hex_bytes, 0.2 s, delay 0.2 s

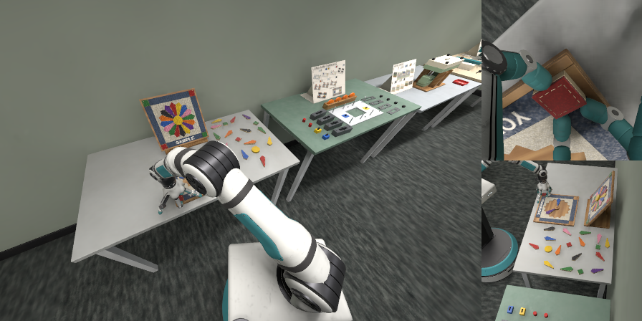R -320 779 407, 3 100 1, -44 0 90, 38, tips 0 -28 132, 104 -34 136, 15 21 133, -15 22 133, -102 -33 138. Base. Camera 797, 0 75 66, 100 0 0

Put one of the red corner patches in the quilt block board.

8007FE7E4800800800B728007F480080080080081A8177FF7E5823803800800800800800800
